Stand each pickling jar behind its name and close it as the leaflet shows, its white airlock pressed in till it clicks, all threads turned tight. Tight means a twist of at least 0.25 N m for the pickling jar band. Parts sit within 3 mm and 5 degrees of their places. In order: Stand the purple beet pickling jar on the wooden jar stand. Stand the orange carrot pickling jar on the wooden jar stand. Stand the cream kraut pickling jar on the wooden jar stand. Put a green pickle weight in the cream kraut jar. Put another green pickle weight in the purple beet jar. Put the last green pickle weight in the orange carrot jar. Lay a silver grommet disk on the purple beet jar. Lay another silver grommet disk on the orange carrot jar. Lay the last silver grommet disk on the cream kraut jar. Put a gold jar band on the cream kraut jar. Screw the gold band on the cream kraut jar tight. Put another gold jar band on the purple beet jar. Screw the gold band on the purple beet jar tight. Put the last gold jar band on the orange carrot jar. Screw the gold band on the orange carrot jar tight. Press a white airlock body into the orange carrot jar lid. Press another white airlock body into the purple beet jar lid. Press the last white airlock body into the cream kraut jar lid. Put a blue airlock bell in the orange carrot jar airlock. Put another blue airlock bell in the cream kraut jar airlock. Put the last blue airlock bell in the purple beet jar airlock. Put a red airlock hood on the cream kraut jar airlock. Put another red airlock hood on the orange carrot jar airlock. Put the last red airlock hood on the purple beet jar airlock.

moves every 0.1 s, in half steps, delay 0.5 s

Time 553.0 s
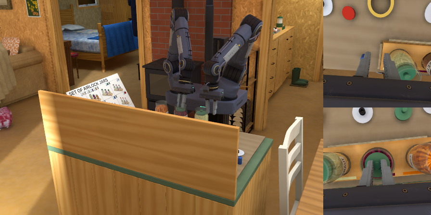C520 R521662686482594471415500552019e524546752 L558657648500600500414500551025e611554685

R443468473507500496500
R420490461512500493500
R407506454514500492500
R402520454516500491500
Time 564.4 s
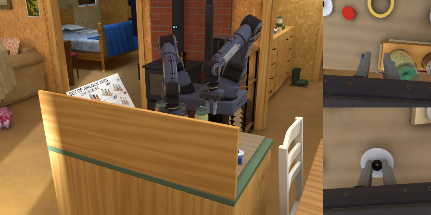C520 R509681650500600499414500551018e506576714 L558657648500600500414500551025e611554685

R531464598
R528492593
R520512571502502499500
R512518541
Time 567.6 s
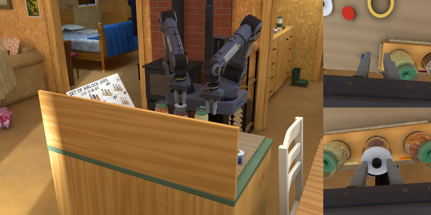C520 R521654687500600500415500552036e507548747 L558657648500600500414500551025e611554685

R411554486498498501500
R411552486
R409552485
R410552484
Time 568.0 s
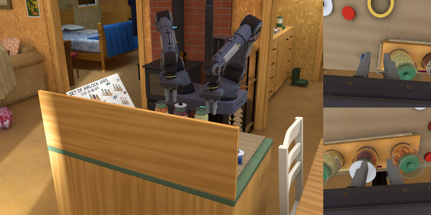C520 R508652684500600500415500552036e501548748 L558657648500600500414500551025e611554685

R411554486
R411554486
R416552486
R437548490
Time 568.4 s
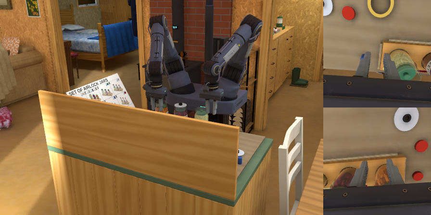C520 R486665680500600500414500551036e493554741 L558657648500600500414500551025e611554685

R463542496
R483524498
R496506500
hold
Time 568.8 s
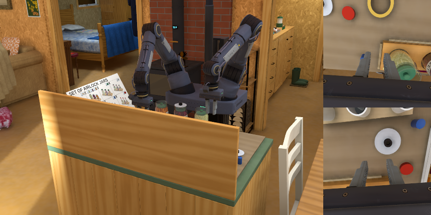C520 R467676677500600500414500551036e484563734 L558657648500600500414500551025e611554685

hold
R501514502
R501528502
R501534502
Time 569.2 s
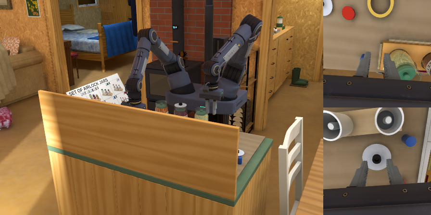C520 R460684675500600500414500551036e478570729 L558657648500600500414500551025e611554685

R501528502501500502500
R502516503
R502504503500500500500
hold
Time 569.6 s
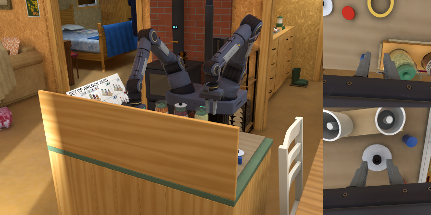C520 R460686676500600500414500551036e478571729 L558657648500600500414500551025e611554685

hold
R501498502500500500464
hold
hold
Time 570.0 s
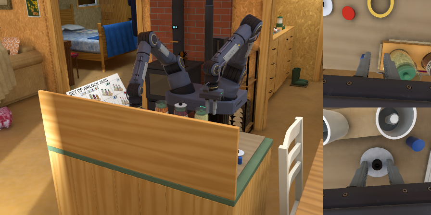C520 R460691676499600500414499551036e478574726 L558657648500600500414500551025e611554685

hold
hold
hold
R501494502
R505468504
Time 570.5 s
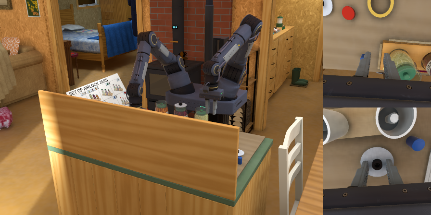C520 R460691676500600500414500551026e478574726 L558657648500600500414500551025e611554685

R509438508
R522416518
R532412528
R538414531
R542416533
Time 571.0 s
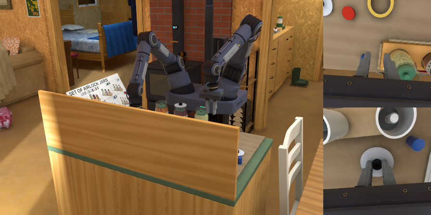C520 R460690676500600500414500551017e478574726 L558657648500600500414500551025e611554685

R549416537
R553422541
R559436547
R567450552
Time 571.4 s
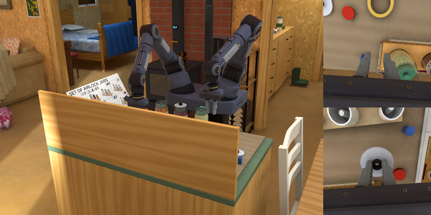C520 R464675679499600500414500551017e482563735 L558657648500600500414500551025e611554685

R573474555
R570496554
R555512544
R538518531
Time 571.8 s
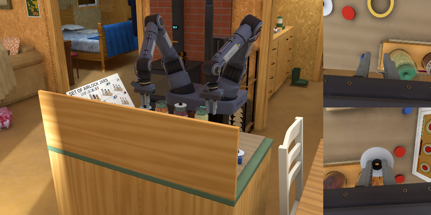C520 R474658686499600500414500551017e488552748 L558657648500600500414500551025e611554685

R520514514
R507506505499500498500
hold
R499498503
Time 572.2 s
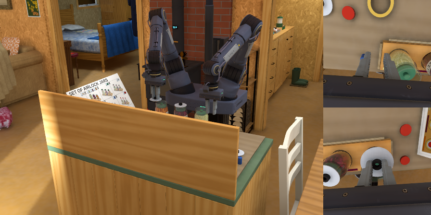C520 R489652697499600500414499552017e493546760 L558657648500600500414500551025e611554685

R500498504
R502502508
R504508511
R506510510
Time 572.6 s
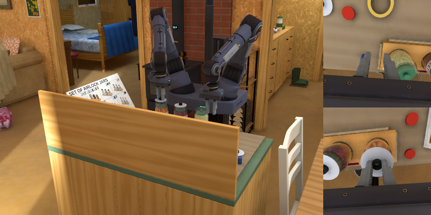C520 R494655701500600500414500551017e494546761 L558657648500600500414500551025e611554685

R504510507
R501512506
R499512503
R501508502
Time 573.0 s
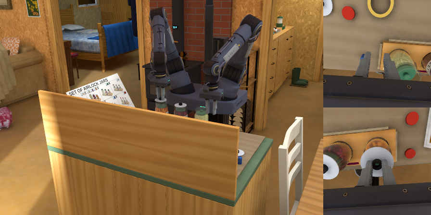C520 R494655701500600500414500552017e494545761 L558657648500600500414500551025e611554685

R501502502
hold
hold
R499500503500500500518 L501498502500500500511
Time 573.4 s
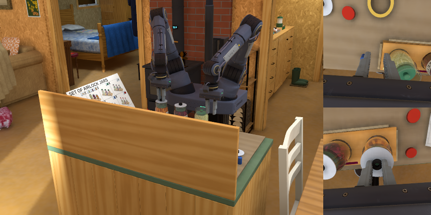C520 R495657703500600500414500551017e494546760 L558657648500600500414500551025e611554685

hold
hold
R501500502
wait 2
R494490490 L507506489
